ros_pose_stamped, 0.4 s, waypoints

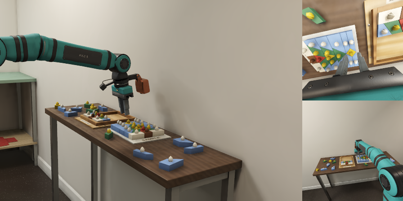R 761 247 83, 15 4 -99, -24 97 1, 28. Camera 312 -1240 437, 35 92 -19, 93 -36 3
pose: {position: {x: 0.7607, y: 0.2466, z: 0.0833}, orientation: {x: -0.119, y: 0.990, z: 0.012, w: 0.077}}
gripper: {position: 0.0278}

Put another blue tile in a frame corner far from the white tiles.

pose: {position: {x: 0.8305, y: 0.0748, z: 0.0828}, orientation: {x: -0.125, y: 0.982, z: 0.017, w: 0.141}}
